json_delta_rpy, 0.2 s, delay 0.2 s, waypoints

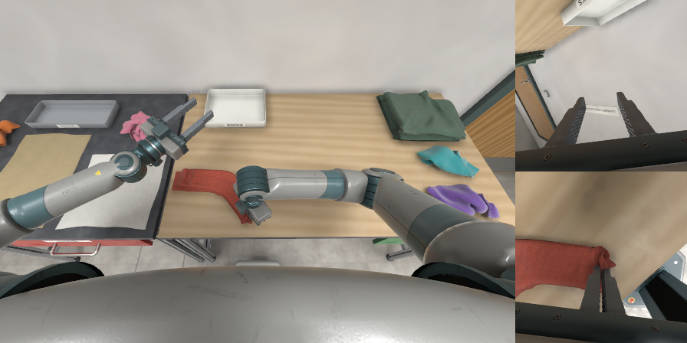R 350 21 816, 5 3 -100, -83 -56 -5, 5. L 604 174 1051, 79 -61 2, 61 78 15, 59. Base. Head 0 60. Camera 121 2 1509, 50 0 -87, 0 -100 0

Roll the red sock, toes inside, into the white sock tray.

{"right": {"position": {"x": 0.6, "y": 0.1, "z": -1.8}, "rotation": {"roll": -0.2, "pitch": 0.3, "yaw": 0.0}, "grip": 0.00}, "left": {"position": {"x": -25.4, "y": -23.3, "z": -1.8}, "rotation": {"roll": 19.5, "pitch": -18.2, "yaw": -5.7}}, "base": {"forward": 0.0, "left": 0.3, "turn_left": 0.0}, "head": {"pan": 0.0, "tilt": -0.4}}
